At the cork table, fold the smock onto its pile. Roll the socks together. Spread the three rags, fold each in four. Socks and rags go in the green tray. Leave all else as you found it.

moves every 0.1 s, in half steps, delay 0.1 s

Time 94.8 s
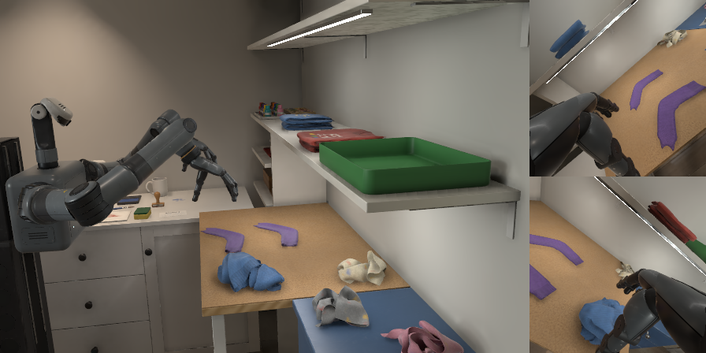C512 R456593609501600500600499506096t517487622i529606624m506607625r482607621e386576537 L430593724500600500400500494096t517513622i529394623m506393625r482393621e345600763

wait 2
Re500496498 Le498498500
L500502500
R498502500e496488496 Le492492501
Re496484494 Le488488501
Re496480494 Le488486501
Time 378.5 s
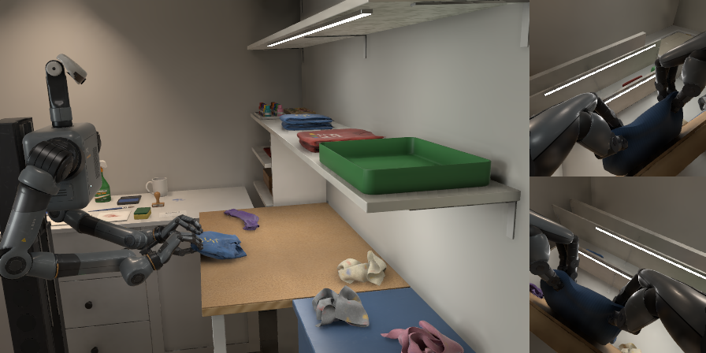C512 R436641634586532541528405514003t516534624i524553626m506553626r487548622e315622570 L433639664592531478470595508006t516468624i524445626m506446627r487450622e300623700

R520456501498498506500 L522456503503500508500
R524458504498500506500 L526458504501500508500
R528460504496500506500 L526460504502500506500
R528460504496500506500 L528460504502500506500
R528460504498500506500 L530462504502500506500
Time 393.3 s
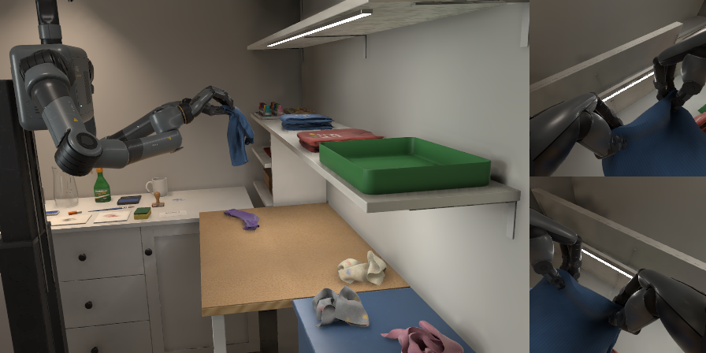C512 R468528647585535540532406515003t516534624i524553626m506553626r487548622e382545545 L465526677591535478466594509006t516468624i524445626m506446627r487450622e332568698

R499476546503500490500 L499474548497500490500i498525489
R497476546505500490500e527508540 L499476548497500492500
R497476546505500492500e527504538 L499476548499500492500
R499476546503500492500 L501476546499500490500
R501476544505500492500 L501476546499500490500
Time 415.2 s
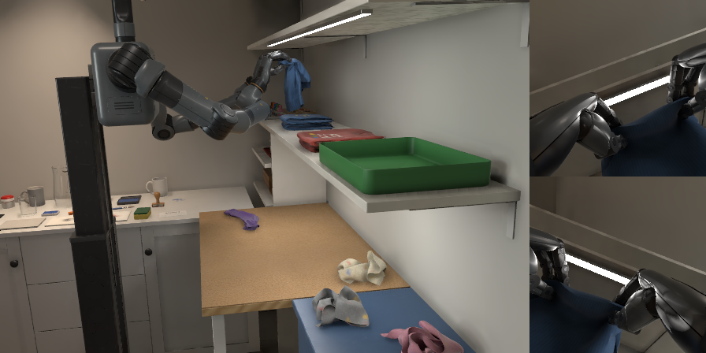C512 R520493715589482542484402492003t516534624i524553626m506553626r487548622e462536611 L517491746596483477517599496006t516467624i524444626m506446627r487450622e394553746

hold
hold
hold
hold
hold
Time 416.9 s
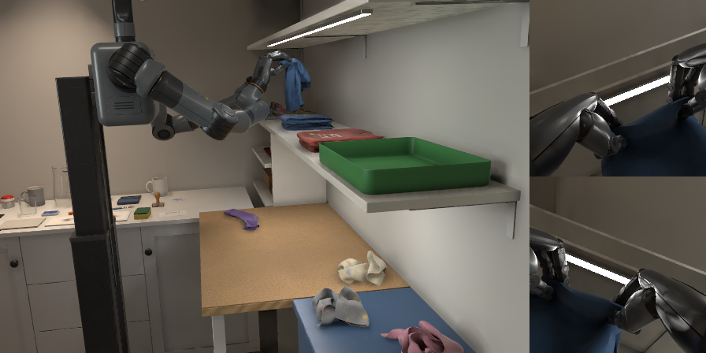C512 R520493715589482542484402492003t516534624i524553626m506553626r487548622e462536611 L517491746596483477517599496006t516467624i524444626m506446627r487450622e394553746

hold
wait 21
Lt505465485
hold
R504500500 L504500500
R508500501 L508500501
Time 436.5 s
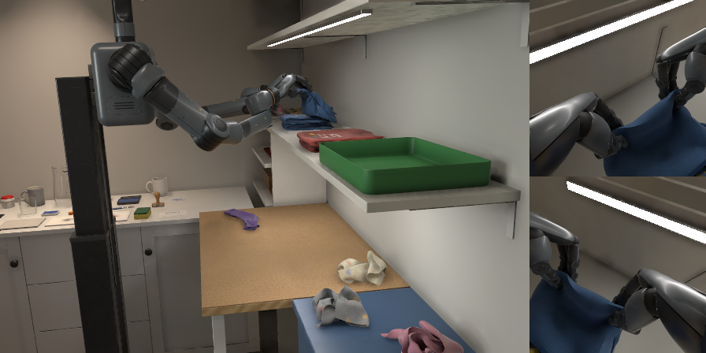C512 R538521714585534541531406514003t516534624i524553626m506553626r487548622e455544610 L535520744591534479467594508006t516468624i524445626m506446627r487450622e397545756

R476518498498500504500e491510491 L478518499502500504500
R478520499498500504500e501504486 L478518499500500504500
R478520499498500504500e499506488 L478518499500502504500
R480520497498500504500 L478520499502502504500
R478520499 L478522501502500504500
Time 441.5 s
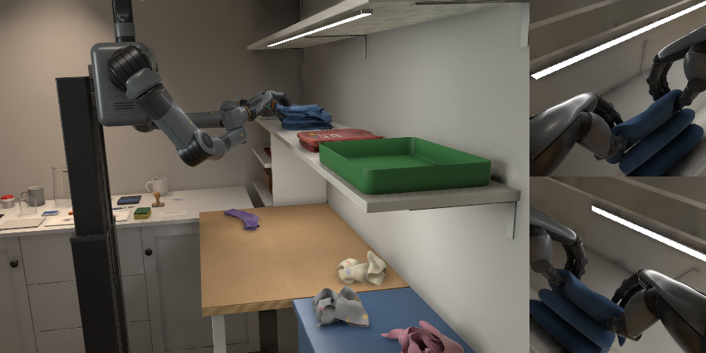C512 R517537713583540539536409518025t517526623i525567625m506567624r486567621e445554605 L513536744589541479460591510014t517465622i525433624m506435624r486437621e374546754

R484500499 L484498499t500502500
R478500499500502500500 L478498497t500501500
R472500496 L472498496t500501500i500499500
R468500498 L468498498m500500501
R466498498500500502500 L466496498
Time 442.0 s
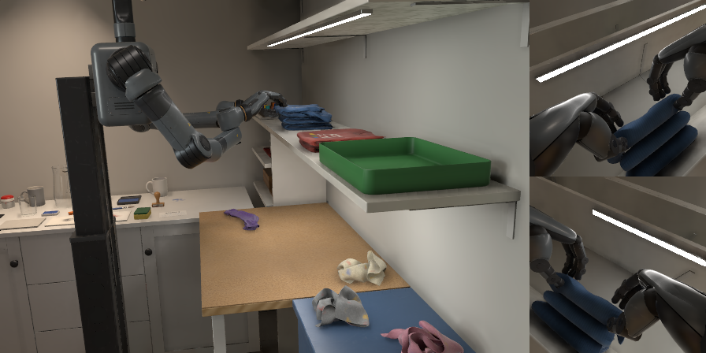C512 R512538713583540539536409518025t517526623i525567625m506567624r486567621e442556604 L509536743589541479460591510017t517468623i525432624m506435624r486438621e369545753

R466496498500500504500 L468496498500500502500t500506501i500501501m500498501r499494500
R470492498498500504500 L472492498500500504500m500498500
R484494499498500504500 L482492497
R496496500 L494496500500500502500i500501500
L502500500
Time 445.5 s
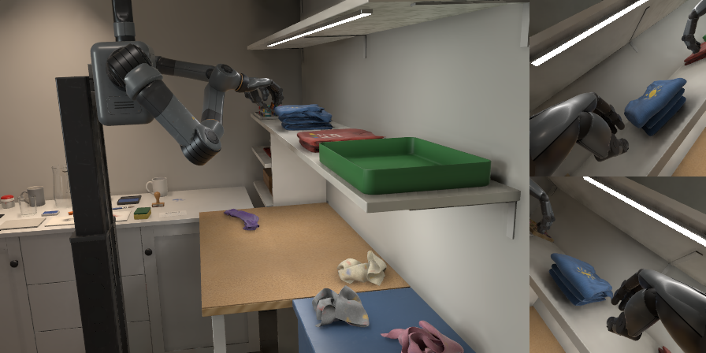C512 R507531687549583526574445539020t517527623i525563625m506563625r486565621e451550589 L497530763554583487419555519015t517470624i525439625m506437625r486437621e364488772

R551510493505488492500t500504500i500495500m500495500r500496500 L545504521498504494500t500495500i499507500m500506500r500505500
R553508494504488494500t500504500i500495500m500495500r500496500 L547504517498504494500t500495500m500506500r500505500
R552510496504490496500t500504500i499495500m500495500r500496500 L549504511498504494500t500494500i500504499m500506500r500505500
R550510497504492496500t500504500i499494500m500495500r500496500 L550504507498504496500t500494500i500502499m500505500r500505500e548532505
R550510499502492496500t500504500m500496500r500495500 L548504505t500496499i500503499m500502499r500504500e548520505
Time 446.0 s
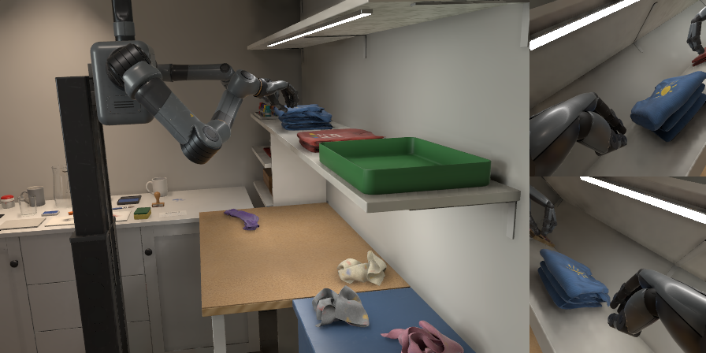C512 R521533686550579534566439545006t517533623i524556625m506556625r486559621e452548582 L510531768558579483423561522000t517462624i524448625m506446625r487444621e376500775

R550512503502494496500t500504500m500497500r500495500 L548506503500502496500t501487495i499507497m500504498e544526501
R550512505502494498500t500504500r500495500 L548508503500502496500e548526499
R548514505502494498500t500505500 L548510501498502498500t501493497i500505498m500502499
R548520505500494498500t500505500 L546514501498502498500t501498499i500503499m500501500
R546520507500494498500t501507498i500495498m500498499 L546514501
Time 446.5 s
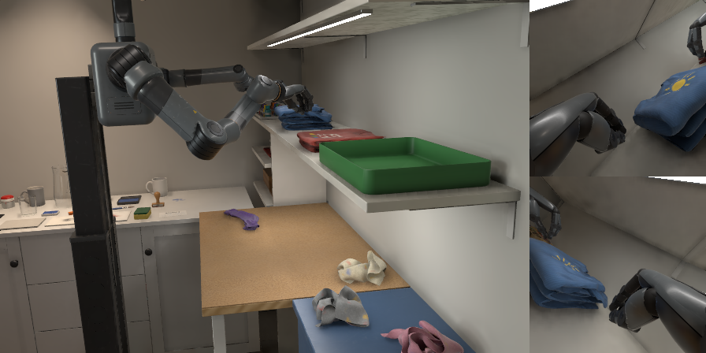C512 R533536687550578538562437547000t517538624i524552625m506551625r487553621e456545582 L523533769559578481425562523000t516458623i524448625m506449624r487448621e390507775

R545520509502494498500t502516493i499490495m500495497 L546516499500500498500
R545522509502496498500t501508497i500494498m500497499 L546516499
R543522511t501502499i500498499m500499500 L544518499500502498500i500502499
R541524513502498500500 L542518499
R535520514 L536516496
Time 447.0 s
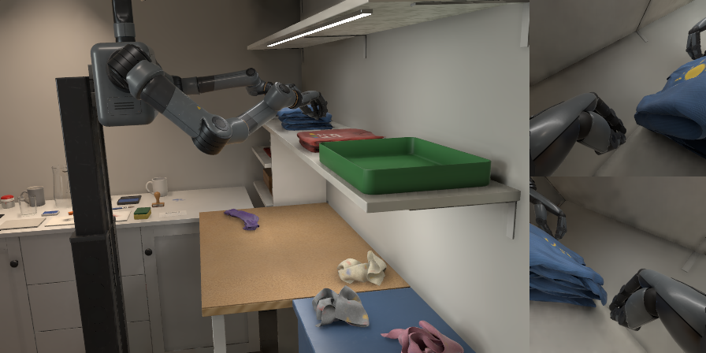C512 R547542689549577541558436550000t516541623i524552625m506550624r487551621e460542587 L537537769561577480427564524000t517459623i524448625m506449624r487448621e403516771

R529516512500498498500 L530512496
R520512507 L522508496t500497499
R514508503 L514506497
R506504502t500502499 L506502498
hold
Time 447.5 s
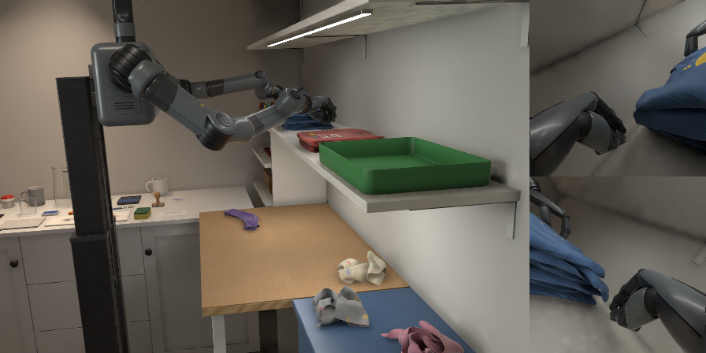C512 R555547692549576542557435550000t517540623i524552624m506550624r487551621e462540592 L545541769561577479427564524000t516459623i524448625m506449624r487448621e412520768

Lt501496499i500503499
Rt501503499
hold
R502502500 L502500498
R502504500
R504508502 L504502498
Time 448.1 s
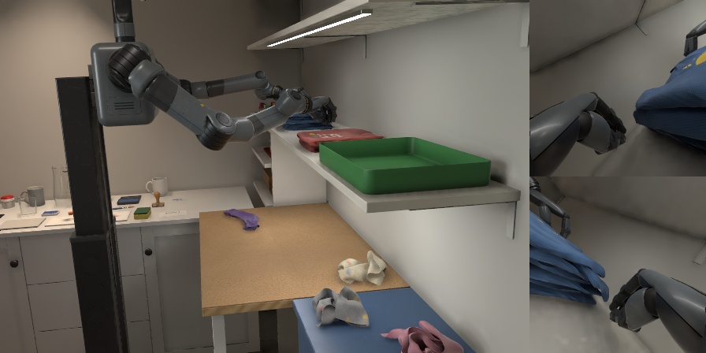C512 R555547693549576542557435550000t517540623i524551624m506550624r487551621e461541593 L545541768561577480427564524000t517459623i524448625m506449624r487448621e412520768

R504512502 L506502496
R506514504 L510504495
R508514507 L513504493t500497499
R507512511 L513504491
R505510512 L511502491e508494499
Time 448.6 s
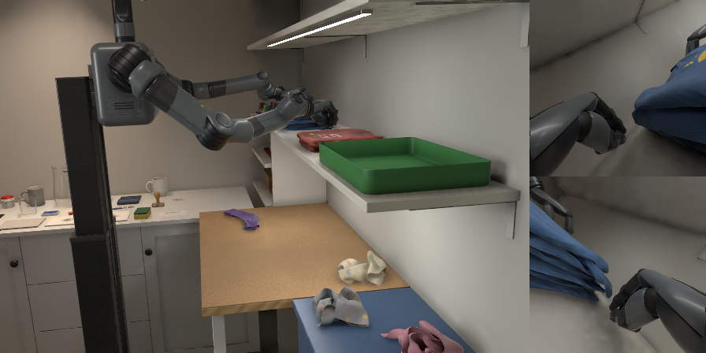C512 R556550694549576542557435550000t517540623i524551624m506550624r487551621e461541595 L547541768561577480427564524000t517459623i524448625m506449624r487448621e414521767

R503502516 L507502488
R501492516 L505500488
R499488516 L503500490t501496499
R499488514t501508498i499493498m500497499r500496500 L503500490
R499486514t502519493i499486495m500494497 L503500490
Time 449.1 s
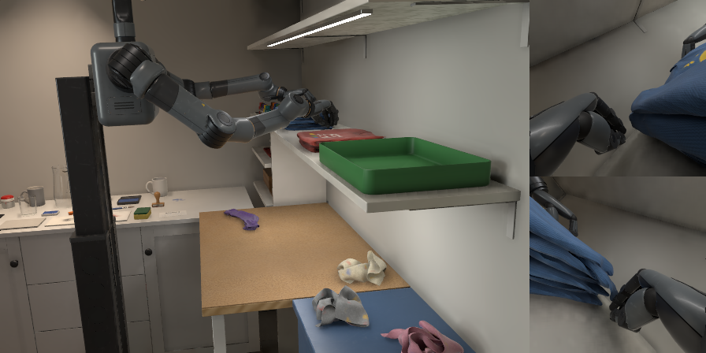C512 R558551698549576542557435550000t517540623i524551624m506550624r487551621e461540600 L549542765561577480427564524000t516459623i524448625m506449624r487448621e416520766

R499484514t504529486i498480491m500491495 L501498492
R499484512 L501498492t500497499
R499484512 L501500492
R499484512 L501498492
R499484512e510486503 L498498494
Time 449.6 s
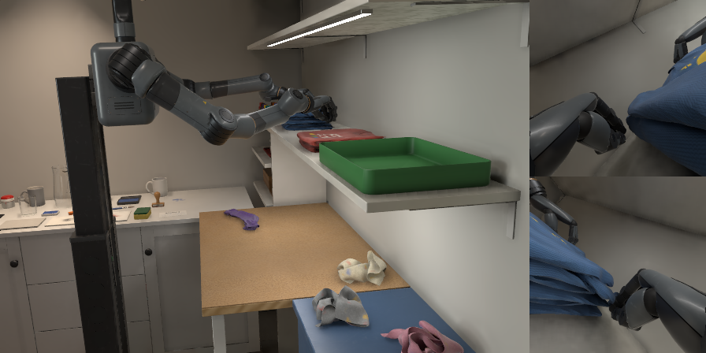C512 R557546702549576542557435550000t515543622i524550625m506549624r487548621e463538602 L550542762561577480427564524000t516459623i524448625m506449624r487448621e416520766

R499484510e512486501 L498500494t501497499
R499484510e508490505 L500500494
R499482512e505492508 L500498494
R499484514e505490510 L500498494
R499486514e503492510 L500500496t501492497i499509497m500501499r500504500
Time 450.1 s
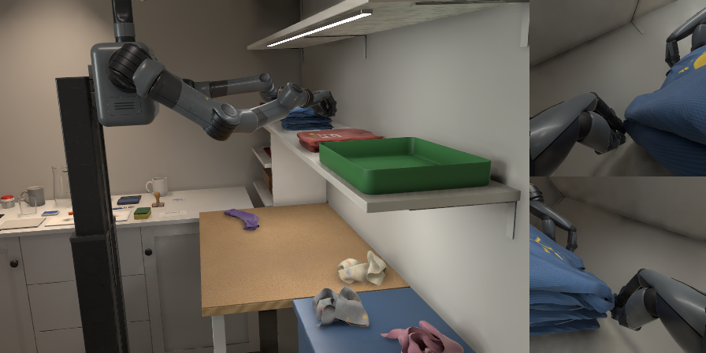C512 R557542705549576542557435550000t515543622i524550625m506549624r487548621e465535604 L550542761561577480427564524000t517459623i524448625m506449624r487448621e416519767

R499484514e503492512 L500498496t503481492i499515494m500505497
R499486512 Lt504471486i498521491m500508496
R499488514 L500498496t505471486
R499488516 L500498496
R499488516 L498498496m500507496
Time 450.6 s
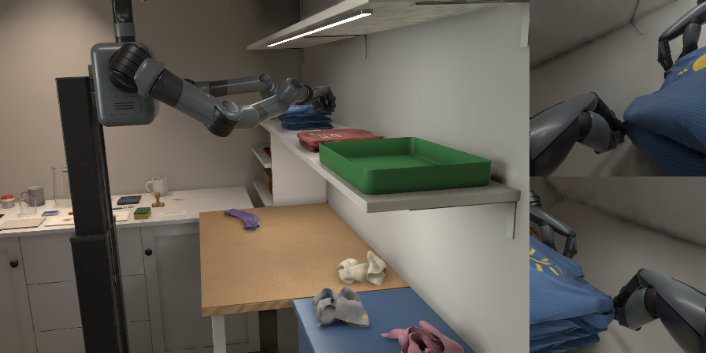C512 R557538709549576542557435550000t515543622i524550625m506549624r487548621e466533607 L550542760561577480427564524000t515456622i524451625m506450624r487452621e416519767

R499490514
R499492512
R499494508 L500498498
R500496504
R500498502
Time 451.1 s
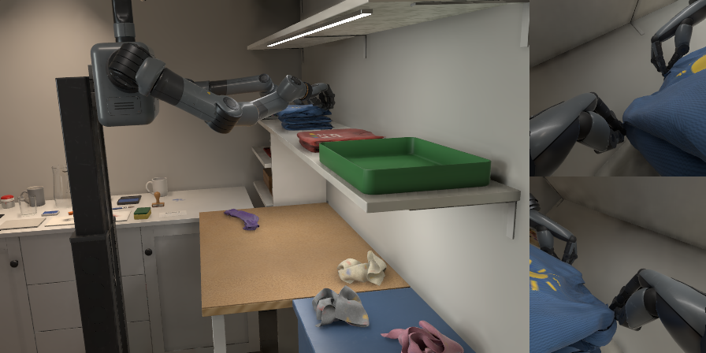C512 R557536713549576542557435550000t515543622i524550625m506549624r487548621e466531610 L550542759561577480427564524000t515456622i524451624m506450624r487452621e415519767

hold
hold
L500498502
R500494498 L498496506
R498486498 L495494512
R496478496 L493492522
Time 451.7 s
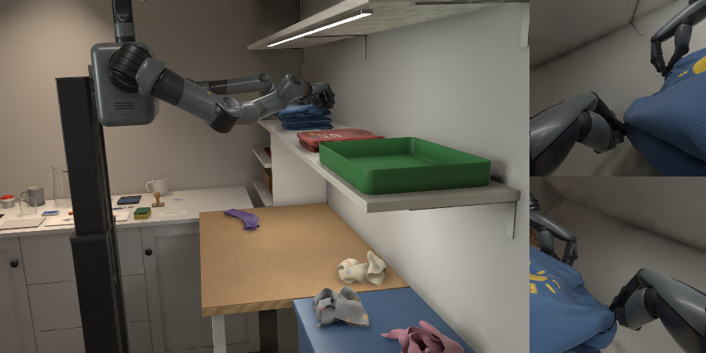C512 R557535713549576542557435550000t515543622i524550625m506549624r487548621e466531611 L550541760561577480427564524000t515456622i524451624m506450624r487452621e415519767

R496472496 L490488527
R493468491 L484482531
R485468487 L478478533
R475480478e507500462 L466476526t504485494i499508496m500504498r500496500
R468492472t505524488i499485492m500494496r500504500e503508454 L459476511t503491496i500504497m500502499
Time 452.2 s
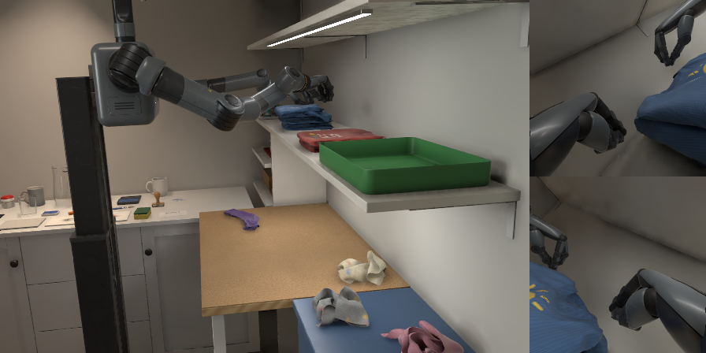C512 R555528711549576542557435550000t515543622i524550625m506549624r487548621e468529607 L546537767561577480427564524000t515456622i524451624m506450624r487452621e413518768

R462500467 L456478505t502493497i500503498m500501500
R458500469t504519491i499488494m500495497 L454482501t501500499i500501499m500499500r500499500e451478517
R460500469t503511495i499493497m500498499 L456486501t500501500i500501500e455476515
R460500471t501503499i500497499m500500499 L458488501i500501500m500499500
R460500473t501498500i500499500m500501501 L460490501
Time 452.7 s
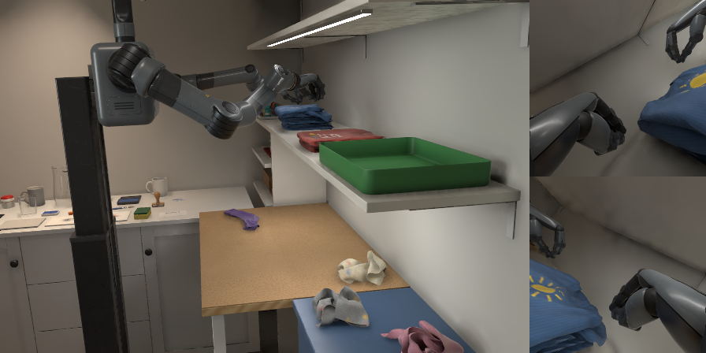C512 R545527703549576543557435550000t516544622i524551625m506550624r487551621e466534595 L534532769561577480427564524000t516458622i524448625m506449624r487449621e401512773

R460500473i500499500 L460492499t500499499
R460500471t500499499i500499499 L460494497
R458500471 L460494497
R458500469 L460494499m500501500
R460500471m500500499 L460496497t501498500
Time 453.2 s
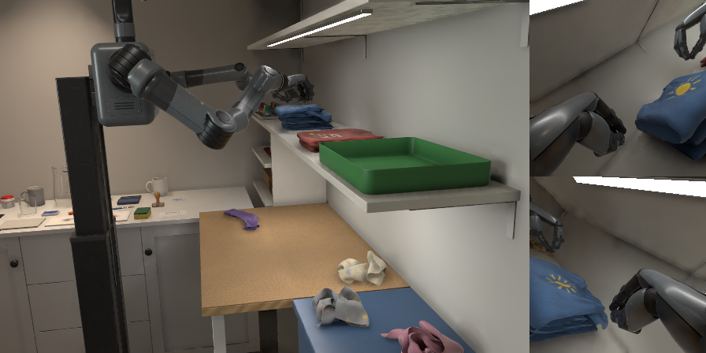C512 R534527695549576543557435550000t516540622i524551624m506551625r487551621e462540586 L523530769561577480427564524000t515459622i524448625m506448624r487449621e389508775

R465500478i500499500 L466498498500500500500e464488500
R471500482t501502500 L472498498e476486500
R479500485m500499500 L480498499
R485500489 L486500499
Li500502499
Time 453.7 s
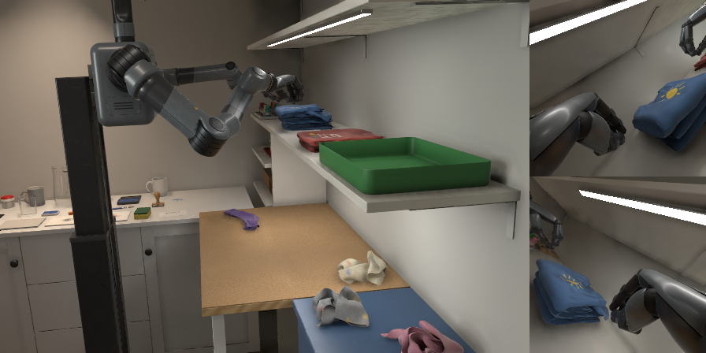C512 R525527689549576542557435550000t516540622i524552625m506551624r487551621e458543580 L515529768561577480427564524000t516459622i524448625m506449624r487449621e380505775

L498502500
Ri500498500 Lm500501500
R500500500
Rt501502500i500498499 B499500500
Ri500498499 B490500500
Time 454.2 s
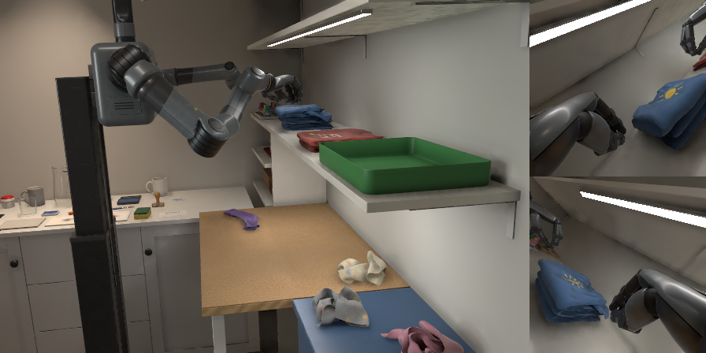C512 R524527688549576542557435550000t516540622i524552625m506551625r487551621e457543579 L514530768561577480427564524000t516459622i524448625m506449625r487449621e379505775

Rt501503500 B476500500
Ri500498499 B462500500
B456500500
B458500500
B469500500
